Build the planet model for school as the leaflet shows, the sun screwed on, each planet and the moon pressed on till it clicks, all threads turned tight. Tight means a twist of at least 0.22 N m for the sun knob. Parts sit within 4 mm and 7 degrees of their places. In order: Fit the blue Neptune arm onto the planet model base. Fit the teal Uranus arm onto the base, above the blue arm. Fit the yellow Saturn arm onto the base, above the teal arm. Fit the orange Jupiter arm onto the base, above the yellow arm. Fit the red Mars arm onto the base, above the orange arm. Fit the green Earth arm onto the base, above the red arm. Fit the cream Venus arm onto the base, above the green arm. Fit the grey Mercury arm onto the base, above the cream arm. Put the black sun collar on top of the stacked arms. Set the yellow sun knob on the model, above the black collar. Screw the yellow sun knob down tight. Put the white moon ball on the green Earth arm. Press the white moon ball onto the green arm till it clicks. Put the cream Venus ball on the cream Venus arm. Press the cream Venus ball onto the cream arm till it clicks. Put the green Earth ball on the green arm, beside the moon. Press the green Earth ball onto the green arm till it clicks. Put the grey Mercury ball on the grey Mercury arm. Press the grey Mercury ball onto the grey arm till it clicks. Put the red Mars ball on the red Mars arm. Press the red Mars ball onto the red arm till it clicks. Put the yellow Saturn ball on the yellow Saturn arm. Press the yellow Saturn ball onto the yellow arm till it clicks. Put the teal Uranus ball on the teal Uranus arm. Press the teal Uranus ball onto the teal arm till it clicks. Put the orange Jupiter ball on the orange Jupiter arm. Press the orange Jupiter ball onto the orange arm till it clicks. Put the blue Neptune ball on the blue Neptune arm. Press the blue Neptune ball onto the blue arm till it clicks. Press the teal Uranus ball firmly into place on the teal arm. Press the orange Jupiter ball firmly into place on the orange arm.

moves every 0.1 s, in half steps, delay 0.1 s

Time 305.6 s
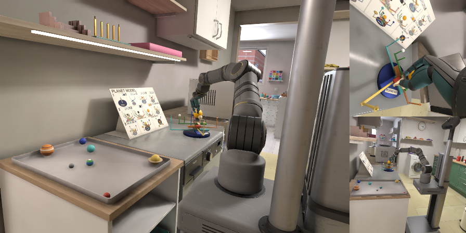C510 R529546543519598512446500584007t512525604i513554605m506537563e564492444

R386496375492476508500t501498500i500501500e496444437
R392498382492478508500e493454444
R404500393491480506500t500499500e494464454
R425500418495484505500
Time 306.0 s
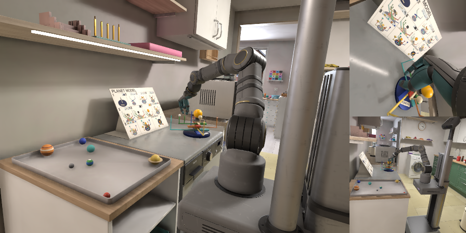C510 R512545525513599511436500577009t513524604i513554605m506537563e563483435

R445500442495488503500
R471500468
R486500485
hold
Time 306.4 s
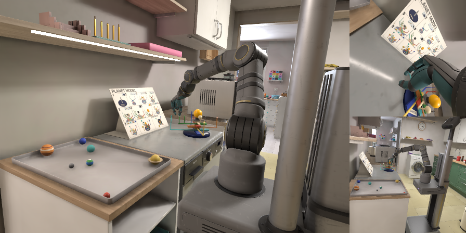C510 R505545517511599509433501574009t513524604i513554605m506537563e562481432

hold
hold
hold
B499492500
B498478500
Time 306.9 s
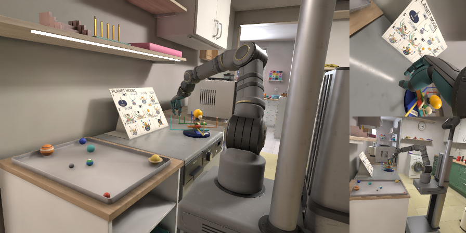C510 R505545517511599509433501574009t513524604i513554605m506537563e563481432

B496463500
R504502507 B494451500
B493443500
B493439500
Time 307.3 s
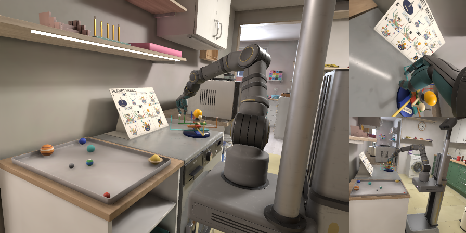C510 R516545533511599509433501574009t513524604i513554605m506537563e573481448

B494442500
B495449500
B496460500
B497474500
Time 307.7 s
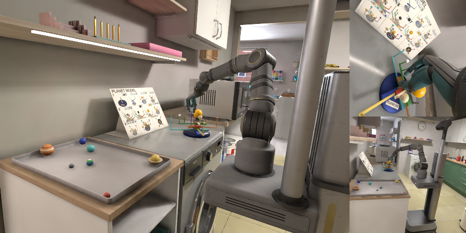C510 R529546551511599509433501574009t513524604i513554605m506537563e585481465

hold
hold
hold
hold
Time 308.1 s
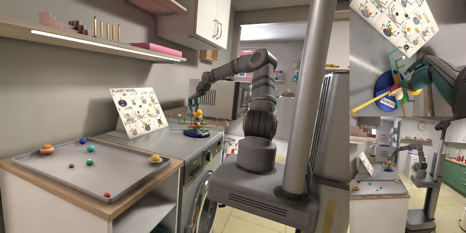C510 R530545552511599509432501574009t513524604i513554605m506537563e587481467

hold
hold
R489502490500498500500i500501500
R478504479498496501500t500499500
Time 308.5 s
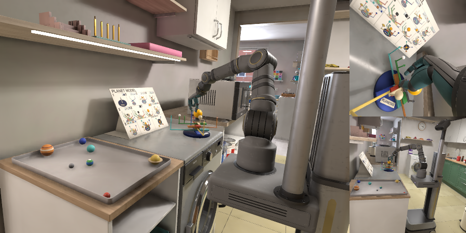C510 R530545552511599509432501574009t513524604i513554605m506537563e587481467

R454508460497490503500
R429512444495486503500t500498500i500502500
R403518428495482505500t500499500
R384522419493478506500t500499500
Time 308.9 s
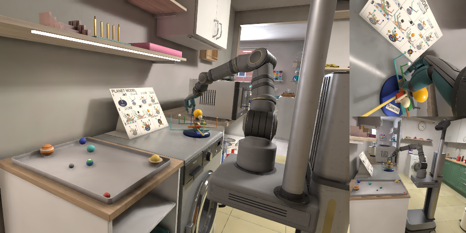C510 R520547545509599508428501569012t512522604i513556605m506537563e584480466

R370522408493476506500t500499500
R368524400491476506500t500498500i499501500
R370524390491476506500e460502506
R373524380491476506500i500502500e460504504
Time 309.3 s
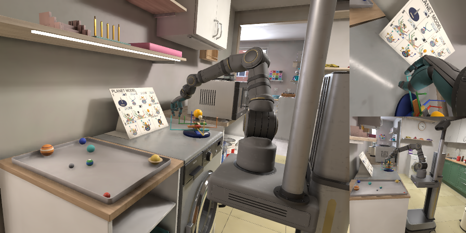C510 R500551530505600505420501559013t512521604i513557605m506537563e578480466

R378524373491476506500
R384522367491474506500t500498500i500502500
R393522361491474506500
R402524356491474506500i500501500
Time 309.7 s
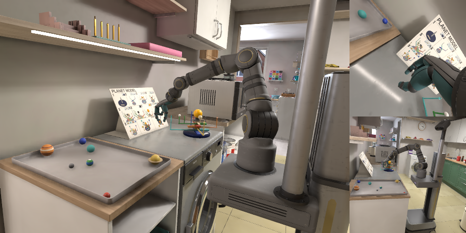C510 R481555509501600501412501548016t512520604i513559605m506537563e571481466

R410524354491476506500i500501500
R414524355491476504500t500498500i500502500
R408524361491476504500e442516501
R399522367491476504500
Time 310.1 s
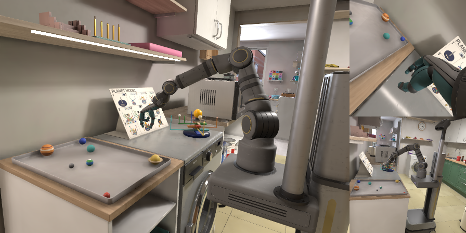C510 R467558486499600496407501536018t512518604i513561605m506537563e563481464

R390524374489476505500
R387524377488476503500t501499500i500501500
R387524379488474503500
R387524379490474503500t500498500i500502500
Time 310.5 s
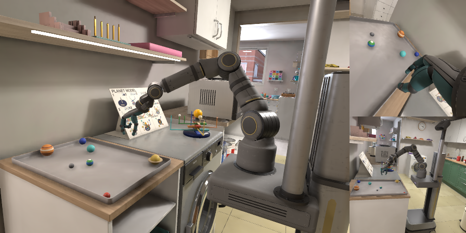C510 R449562465499599490403501523020t513517604i513562605m506537563e549488466

R388524381491476504500
R391526384490478503500
R403530399492480502500
R422534417494484502500
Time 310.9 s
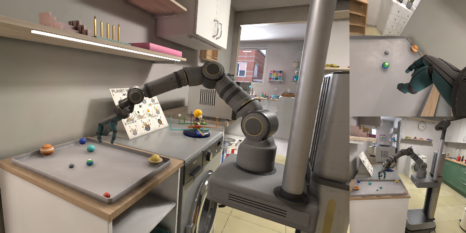C510 R432566447500599485400501510022t512516604i513563605m506537563e533499463

R446530446497488503500
R469524467497492503500
R484514486
hold
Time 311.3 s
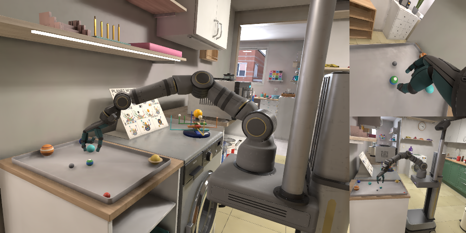C510 R425571439500599483400501504022t512516604i513563605m506537563e527506460

R498502501
hold
R501500502
hold
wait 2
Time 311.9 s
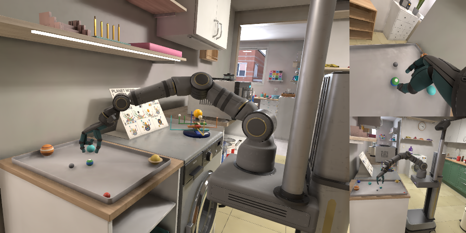C510 R424571439499598483400500504022t512516604i513563605m506537563e526507460

hold
R503498503e502502508
hold
hold
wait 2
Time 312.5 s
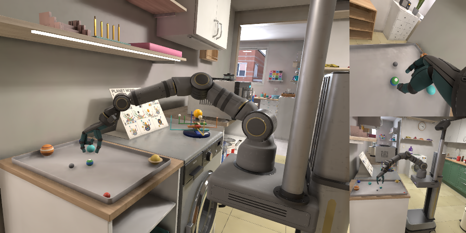C510 R424571439499599483400500504022t512516604i513563605m506537563e527507461

R502506499
R501514498
R503526495
R502536493i500499500
R502544493t500505500i500495500m500500499
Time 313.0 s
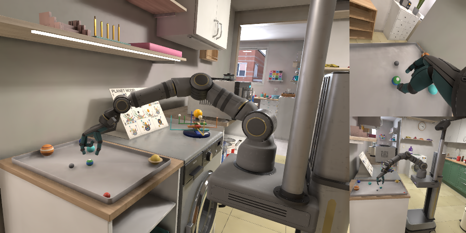C510 R425574438499598483400500504022t512516604i513563605m506537563e526508461

R502544493t500502500i500498500
R501534496t500504500i500495500
R501522498t500504500i500495500
R499512498i500495500
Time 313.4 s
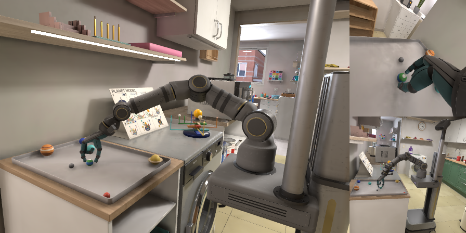C510 R425581437499598483400500504015t513520604i513558605m506537562e525510460

Rt500503500i500494500
Rt500503500i500494500
Rt500501500i500498499
Rt501505499i501495498m500500499
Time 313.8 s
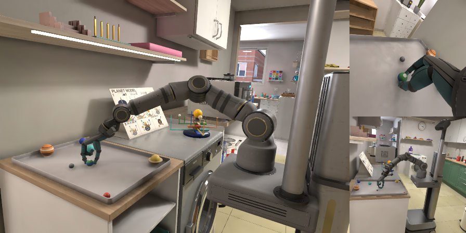C510 R425581437499598483400500504012t513521604i513554606m506537562e524510460

Ri501496498m500500497
R502498501t501506499i501495499
Rt500506499m500500497
Ri501494499m500500497
